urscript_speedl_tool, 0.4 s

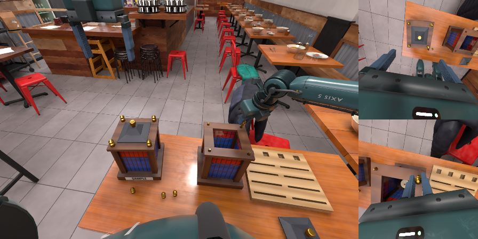R 255 392 434, -9 94 33, 96 0 28, 17. L -183 129 402, 0 100 0, 99 0 -17, 110. Base. Camera 639, 0 66 75, 100 0 0

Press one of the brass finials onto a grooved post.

speedl(in_tool([-0.009, 0.000, 0.024, 0.00, 0.00, 0.00]), a=5) # right
rq_move(254) # right
speedl(in_tool([0.000, 0.000, 0.000, 0.00, 0.00, 0.00]), a=5) # left
rq_move(0) # left
set_base([0.000, 0.000, 0.000])
